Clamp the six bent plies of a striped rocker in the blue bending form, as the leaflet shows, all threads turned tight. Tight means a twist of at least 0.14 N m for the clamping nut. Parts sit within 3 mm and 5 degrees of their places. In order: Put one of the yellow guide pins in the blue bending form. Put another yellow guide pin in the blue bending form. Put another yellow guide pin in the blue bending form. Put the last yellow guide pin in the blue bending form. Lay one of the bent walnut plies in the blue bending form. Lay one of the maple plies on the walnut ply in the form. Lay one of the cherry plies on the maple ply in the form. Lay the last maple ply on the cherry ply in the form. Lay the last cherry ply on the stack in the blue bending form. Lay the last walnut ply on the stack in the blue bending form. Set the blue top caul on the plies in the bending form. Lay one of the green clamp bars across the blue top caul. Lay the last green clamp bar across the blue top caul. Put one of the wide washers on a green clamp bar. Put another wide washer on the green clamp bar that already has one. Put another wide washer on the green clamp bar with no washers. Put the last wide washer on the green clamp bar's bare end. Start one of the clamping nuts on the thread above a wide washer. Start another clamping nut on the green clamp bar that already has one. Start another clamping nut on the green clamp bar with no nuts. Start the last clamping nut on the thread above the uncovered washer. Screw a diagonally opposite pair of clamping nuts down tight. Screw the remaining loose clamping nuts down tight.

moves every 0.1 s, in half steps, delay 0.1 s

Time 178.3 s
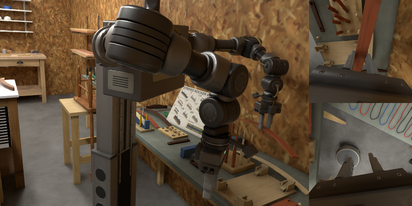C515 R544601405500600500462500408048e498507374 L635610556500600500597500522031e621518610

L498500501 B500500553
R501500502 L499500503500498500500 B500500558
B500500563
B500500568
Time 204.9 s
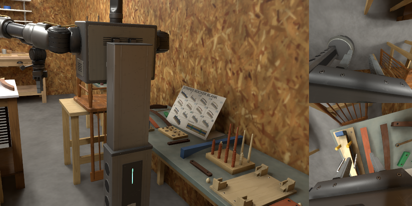C515 R458628766500600499587501550055e477537709 L335599632500600500481500598048e305507586

hold
hold
R515514483500500500488
R534526467
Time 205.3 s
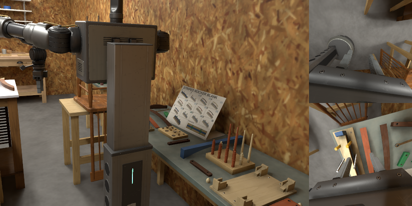C515 R459630765500600500587500550055e480537710 L335599632500600500481500598048e305507586

R550534454
R557540443
R561544437
R558546436
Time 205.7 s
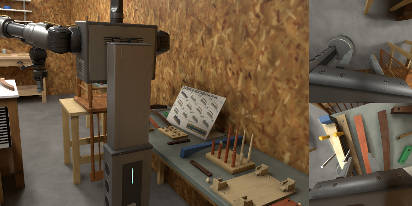C515 R471638754500600500587500550043e504536714 L336599632500600500481500598048e305507586

R554552437
R546558443
R536566455
R525568466
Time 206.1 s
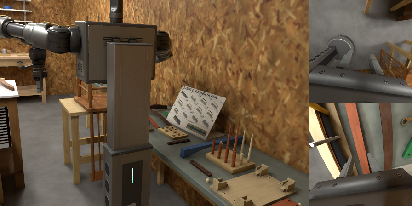C515 R480650743500600500587500550043e518542712 L335599632500600500481500598048e305507586

R518558471
R514538475
R508520484
hold
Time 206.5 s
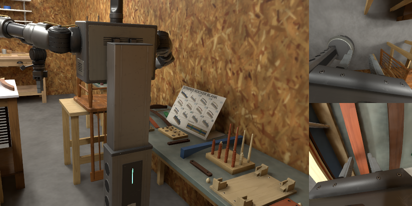C515 R483659738500600500587500550043e520548710 L335599632500600500481500598048e305507586

hold
hold
R500500500500500500460
R500498500500500500460
R500498500500500500461
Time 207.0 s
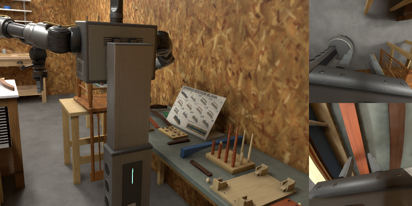C515 R484659738500600500587500550032e520548710 L335599632500600500481500598048e305507586

hold
R500494500
R500470500
R498438501
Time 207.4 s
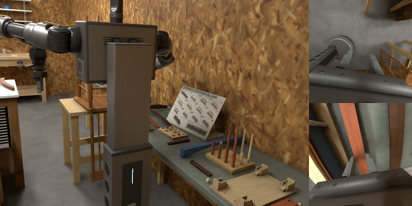C515 R484658738500600500587500550031e521546710 L335599632500600500481500598048e305507586

R492404501
R486382503
R477380507
R468392513
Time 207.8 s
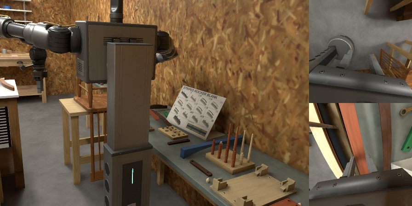C515 R482637738500600501587500550031e526533712 L335599632500600500481500598048e305507586

R467424513
R468458513
R481482507
R494494502
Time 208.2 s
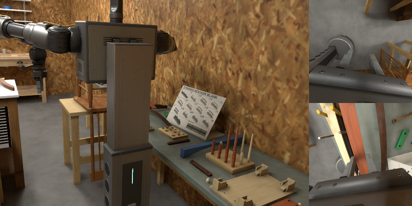C515 R475623741500600500587500550031e522527714 L335599632500600500481500598048e305507586

hold
hold
hold
R490502485
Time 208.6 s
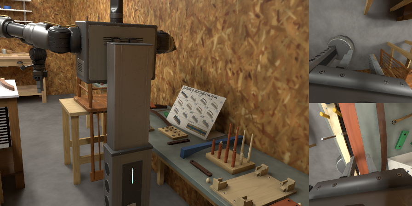C515 R475623741500600500587500550031e522527714 L335599632500600500481500598048e305507586

R478504466503500501500
R468504448505500502500
R462504438505500502500
R461510436504500505500
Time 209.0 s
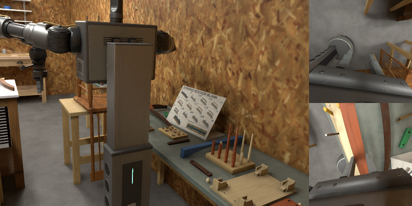C515 R470624733499600503587500550031e522528714 L335599632500600500481500598048e305507586

R464518443504498505500
R478526461505500502500
R490530480505500502500
R498520494
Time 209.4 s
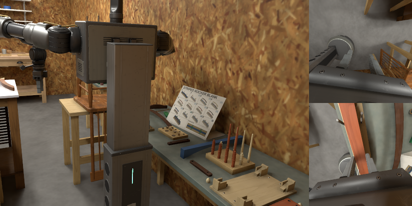C515 R464628723497600506587499550031e520533713 L335599632500600500481500598048e305507586

R501508497
hold
hold
hold
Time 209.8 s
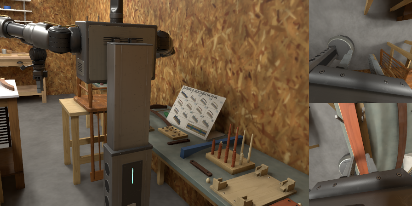C515 R464630723496600507587500550031e520533713 L335599632500600500481500598048e305507586

R499502503
R499510503
R500524500e489508500
R500534500
